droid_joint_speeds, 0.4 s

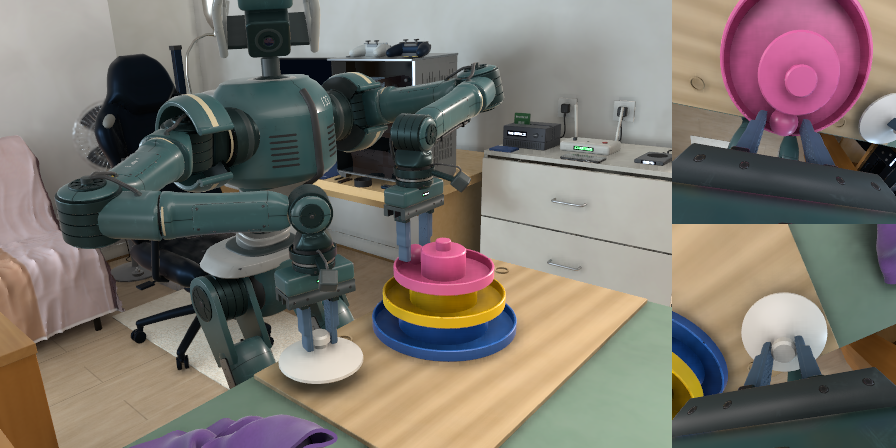R joints 79 60 -86 113 -97 87 -111, 416 -260 70, 0 1 -100, -28 -96 -1, 30. L joints 101 13 -99 97 -80 82 -97, 409 -14 138, 0 -1 -100, 0 -100 1, 47. Torso joints 422. Base. Camera 1022 -796 526, -68 66 -32, 71 71 -5

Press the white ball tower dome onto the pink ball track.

[0.30, -0.36, 0.19, -0.06, 0.29, 0.37, 0.12, 1.00, 0.19, 0.30, 0.09, 0.24, 0.17, 0.13, -0.06, 0.07, 0.001, 0.000, 0.000, 0.000]
